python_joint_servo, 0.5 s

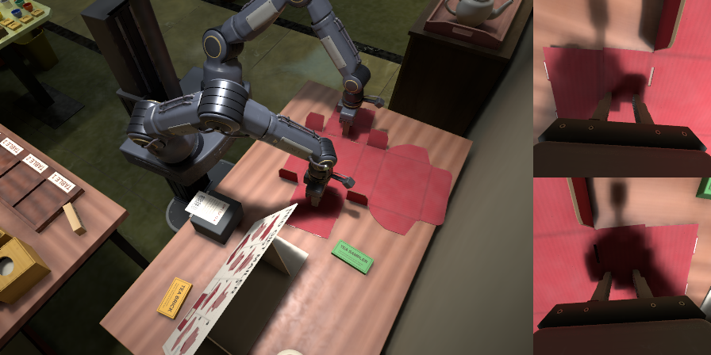R joints -11 58 1 84 -29 46 32, 532 -86 15, 0 0 -100, 3 -100 0, 38. L joints -5 51 -14 90 -14 40 9, 521 231 15, 0 0 -100, 4 -100 0, 38. Torso joints 498. Base. Camera 689 -623 955, -30 47 -83, 89 45 -7
right.servo_j([-0.195, 1.018, 0.020, 1.460, -0.513, 0.803, 0.561])
right.gripper.move(0.038)
left.servo_j([-0.080, 0.882, -0.244, 1.567, -0.250, 0.693, 0.153])
left.gripper.move(0.038)
torso.move(0.498)
base.move(0.000, 0.000, 0.000)

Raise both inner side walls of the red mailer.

right.servo_j([-0.268, 1.051, 0.014, 1.449, -0.498, 0.802, 0.643])
left.servo_j([0.004, 0.866, -0.231, 1.546, -0.260, 0.704, 0.053])
torso.move(0.497)
base.move(0.000, 0.000, 0.001)
